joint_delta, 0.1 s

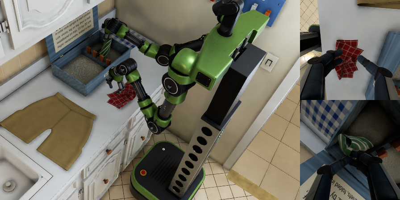R joints -19 41 70 -46 -75 -122, 773 -94 175, 30 -14 -95, -73 61 -32, 0, tips 0 -4 142, 12 6 145, -12 2 143. L joints -9 0 132 -8 -94 -171, 459 179 134, -2 0 -100, 100 7 -2, 35, tips 0 26 146, 12 -26 147, -12 -26 147. Torso joints 667. Base. Camera -259 1169 1539, 28 -58 -77, -79 -59 15

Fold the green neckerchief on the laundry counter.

R489486580485489392501t500513493i500488495m500492496 L500500500500500500499t500500500i500499500m500500500
